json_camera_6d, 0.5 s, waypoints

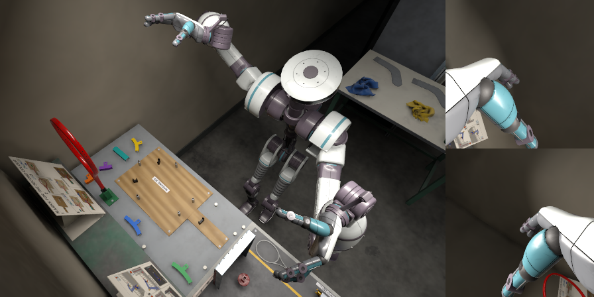R -218 -424 1030, -61 52 -59, -73 -66 18, 119, tips 21 -14 152, 30 130 154, 6 130 155. L 145 230 690, -98 -9 -18, 3 -96 27, 119, tips 21 14 152, 30 -130 154, 6 -130 154. Base. Camera 1596, 5 -56 -83
{"right": {"position": [-0.218, -0.424, 1.030], "rotation": [0.292, -0.545, -0.786, -0.733, -0.656, 0.182], "gripper": 0.119, "thumb": [0.021, -0.014, 0.152], "index": [0.030, 0.130, 0.154], "middle": [0.006, 0.130, 0.155]}, "left": {"position": [0.145, 0.230, 0.690], "rotation": [0.201, -0.263, -0.944, 0.032, -0.961, 0.275], "gripper": 0.119, "thumb": [0.021, 0.014, 0.152], "index": [0.030, -0.130, 0.154], "middle": [0.006, -0.130, 0.154]}, "base": [0.000, 0.000, 0.000]}

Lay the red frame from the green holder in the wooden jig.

{"right": {"position": [-0.216, -0.429, 1.033], "rotation": [0.293, -0.547, -0.784, -0.733, -0.655, 0.184], "gripper": 0.119, "thumb": [0.021, -0.014, 0.152], "index": [0.030, 0.130, 0.154], "middle": [0.006, 0.130, 0.155]}, "left": {"position": [0.147, 0.224, 0.691], "rotation": [0.202, -0.266, -0.942, 0.032, -0.960, 0.278], "gripper": 0.119, "thumb": [0.021, 0.013, 0.152], "index": [0.030, -0.130, 0.154], "middle": [0.006, -0.130, 0.154]}, "base": [0.021, 0.007, -0.004]}
